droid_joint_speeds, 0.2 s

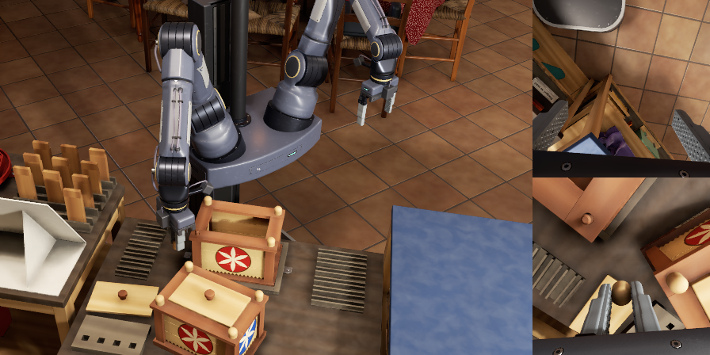R joints 14 20 -31 101 -6 48 54, 352 -485 185, 0 0 -100, 100 -7 0, 20. L joints -6 1 -1 120 -22 63 16, 332 239 282, 0 0 -100, 0 100 0, 110. Torso joints 477. Base. Camera 1396 -1118 1350, -59 52 -62, 63 77 4

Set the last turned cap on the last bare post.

[-0.63, -0.46, -0.09, 0.69, -0.45, -0.12, 0.75, 1.00, 0.00, 0.01, 0.00, -0.01, 0.00, 0.00, 0.00, 0.00, 0.000, 0.000, 0.000, 0.00]
